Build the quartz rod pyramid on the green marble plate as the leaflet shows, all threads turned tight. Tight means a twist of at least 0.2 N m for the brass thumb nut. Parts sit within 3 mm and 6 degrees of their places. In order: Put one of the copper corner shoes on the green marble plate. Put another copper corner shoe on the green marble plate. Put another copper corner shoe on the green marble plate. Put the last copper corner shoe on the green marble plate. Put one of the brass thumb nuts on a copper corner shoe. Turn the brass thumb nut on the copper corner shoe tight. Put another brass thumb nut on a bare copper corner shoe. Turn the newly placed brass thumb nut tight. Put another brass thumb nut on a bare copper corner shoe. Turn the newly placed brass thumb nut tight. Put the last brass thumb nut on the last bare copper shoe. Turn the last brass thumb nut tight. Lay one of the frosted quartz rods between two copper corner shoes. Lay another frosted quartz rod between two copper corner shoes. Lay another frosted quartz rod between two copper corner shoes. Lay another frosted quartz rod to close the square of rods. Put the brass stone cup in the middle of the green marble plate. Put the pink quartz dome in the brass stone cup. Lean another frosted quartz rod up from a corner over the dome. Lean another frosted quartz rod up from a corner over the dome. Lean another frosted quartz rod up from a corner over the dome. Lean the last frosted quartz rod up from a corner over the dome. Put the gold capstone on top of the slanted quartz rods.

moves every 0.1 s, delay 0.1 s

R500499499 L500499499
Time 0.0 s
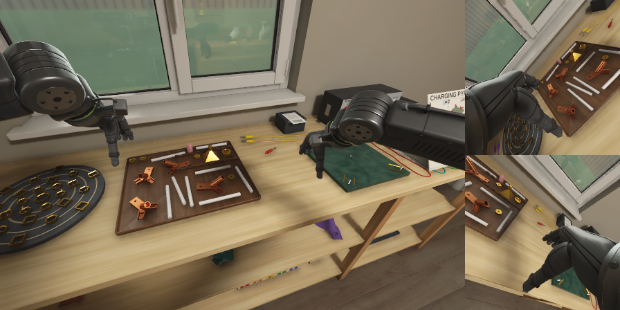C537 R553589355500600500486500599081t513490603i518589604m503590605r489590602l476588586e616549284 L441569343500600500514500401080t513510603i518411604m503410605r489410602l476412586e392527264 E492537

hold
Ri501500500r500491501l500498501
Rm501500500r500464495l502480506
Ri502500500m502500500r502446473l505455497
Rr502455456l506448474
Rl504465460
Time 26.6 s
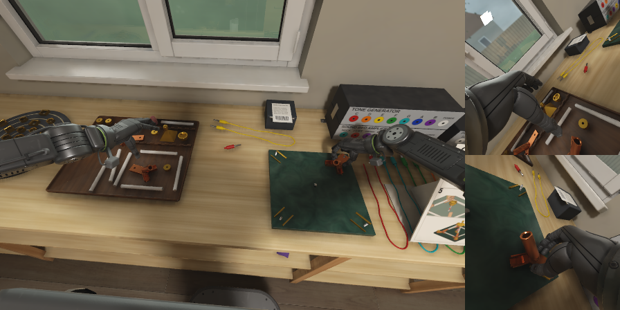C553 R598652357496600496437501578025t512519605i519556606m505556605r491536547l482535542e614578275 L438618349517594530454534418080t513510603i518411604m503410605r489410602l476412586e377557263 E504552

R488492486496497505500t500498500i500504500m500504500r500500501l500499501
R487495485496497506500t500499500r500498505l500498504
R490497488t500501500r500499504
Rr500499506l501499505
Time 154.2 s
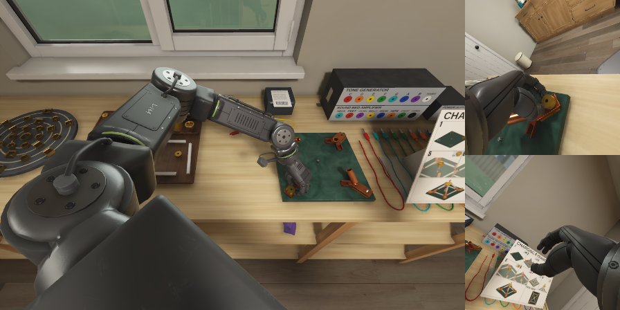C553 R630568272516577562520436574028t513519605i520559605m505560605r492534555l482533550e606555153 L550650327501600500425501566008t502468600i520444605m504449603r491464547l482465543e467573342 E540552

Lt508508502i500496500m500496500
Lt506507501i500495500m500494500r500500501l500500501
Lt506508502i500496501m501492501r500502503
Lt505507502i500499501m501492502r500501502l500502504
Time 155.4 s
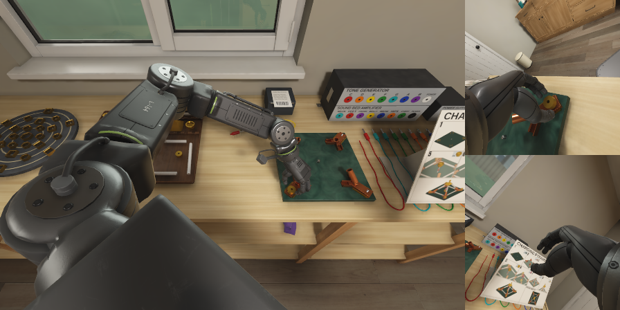C553 R631569272516577562520436574028t513519605i520559605m505560605r492534555l482533550e606556154 L548647328500600500423500564033t513484605i520438605m505438605r492466554l482468549e466571343 E540552

L461484545500469500500t500499500
L456488552500463500500
L454491555500461500500e453483494
L453493555500460500500
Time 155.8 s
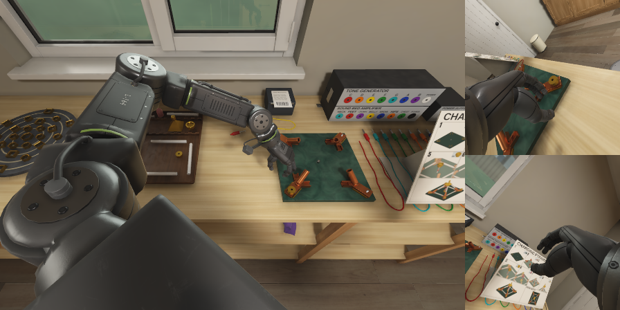C553 R631569272516576562520436574028t513519605i520559605m505560605r492534555l482533550e607555154 L537642342500600500407500537031t513483605i520439605m505439605r492466555l482468550e453566343 E540552

L453494555500460500500
L453495555500460500500
L453495556500460500500
L453496556500460500500e473491490
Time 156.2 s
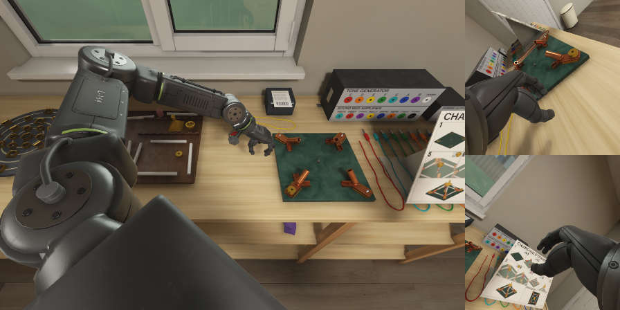C553 R631569272516577562520436574028t513519605i520559605m505560605r492534555l482533550e607555154 L523640359500600500400500495031t513483605i520439605m505439605r492466555l482468550e439561340 E540552

L453497556500460500500
L453497556500460501500
L453498556500460501500
L453498556500460501500
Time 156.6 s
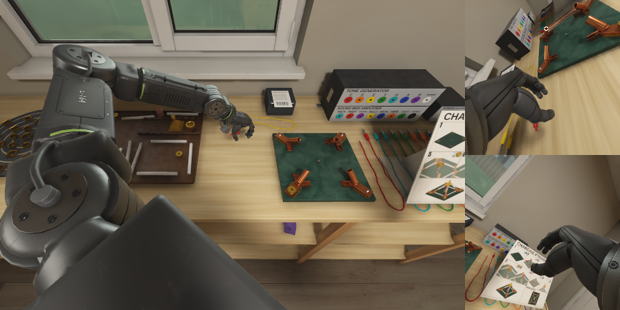C553 R631569272516577562520436574028t513519605i520559605m505560605r492534555l482533550e607556154 L507639379500600499414499449031t513483605i520439605m505439605r492466555l482468550e430559336 E540552

L453499557501460500500
L453499557501460501500
L453499557501460501500e504501502
L453500556501460501500e511500505
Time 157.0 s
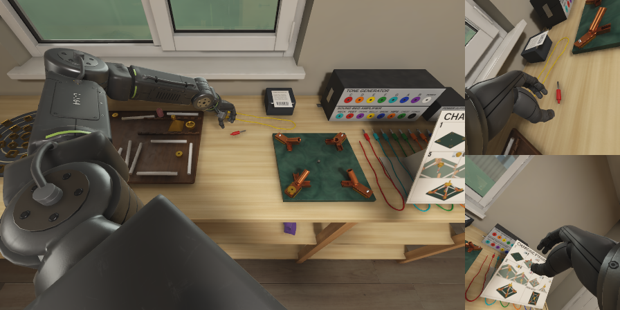C553 R631569272516577562520436574028t513519605i520559605m505560605r492534555l482533550e607556154 L495639394500600499439499421031t513483605i520439605m505439605r492466555l482468550e428560335 E540552

L453500556501460501500
L457501552501462501500
L461502548501466501500
L468503539501472501500
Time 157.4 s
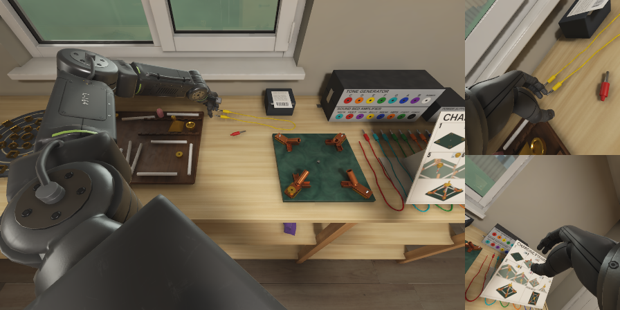C553 R631569272517577562520436574028t513519605i520559605m505560605r492534555l482533550e607556154 L481640411500600499476499403031t513483605i520439605m505439605r492466555l482468550e432561337 E540552

L475503531501478501500
L482503521501486501500
L488503514
L494502508501497500500
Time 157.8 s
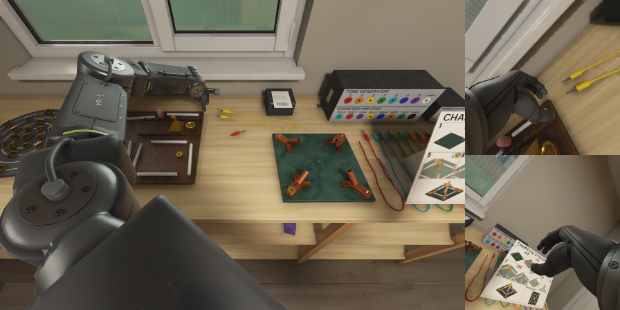C553 R631569272516577562520436574028t513519605i520559605m505560605r492534555l482533550e607556154 L473642421500600499498499400031t513483605i520439605m505439605r492466555l482468550e438563339 E540552

hold
hold
hold
hold
hold
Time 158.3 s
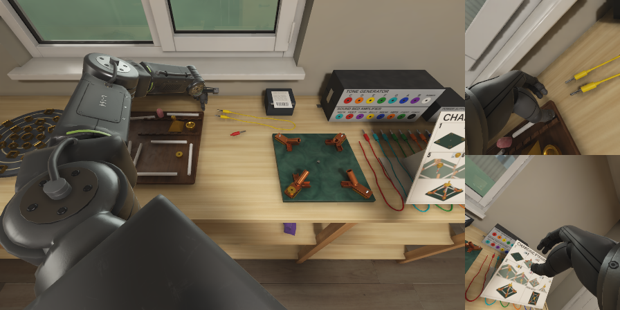C553 R631569272516577562520436574028t513519605i520559605m505560605r492534555l482533550e607556154 L472642423500600500500500400031t513483605i520439605m505439605r492466555l482468550e440564340 E540552

hold
hold
L500499498
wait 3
E499499
E484497
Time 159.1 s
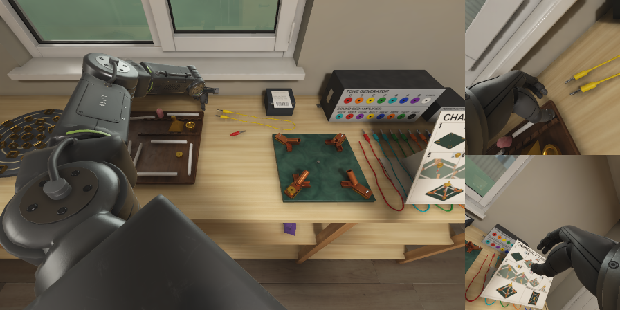C553 R631569272516577562520436574028t513519605i520559605m505560605r492534555l482533550e607556154 L472642423500600500500500400031t513483605i520439605m505439605r492466555l482468550e439564340 E540552

E456494
E425489
E405487
E407487
